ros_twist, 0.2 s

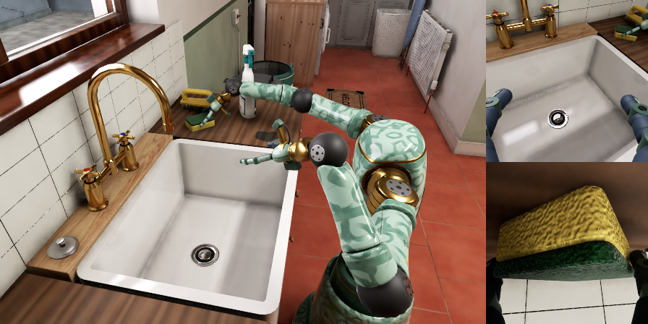R 666 -265 924, 68 19 -71, -27 96 0, 83, tips 0 -50 96, 0 48 97. L 370 231 1129, 79 -46 -41, -50 -86 0, 76, tips 0 44 97, 0 -43 97. Camera 274 828 1523, 17 -80 -57, -98 -21 0

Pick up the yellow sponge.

right_twist: {linear: {x: 0.011, y: 0.005, z: -0.031}, angular: {x: 0.00, y: 0.00, z: 0.00}}
right_gripper: {position: 0.083}
right_thumb: {thumb_x: 0.000, thumb_y: 0.000, thumb_z: 0.000}
right_index: {index_x: 0.000, index_y: 0.000, index_z: 0.000}
left_twist: {linear: {x: -0.002, y: 0.000, z: 0.001}, angular: {x: 0.00, y: 0.00, z: 0.00}}
left_gripper: {position: 0.077}
left_thumb: {thumb_x: 0.000, thumb_y: 0.000, thumb_z: 0.000}
left_index: {index_x: 0.000, index_y: 0.000, index_z: 0.000}
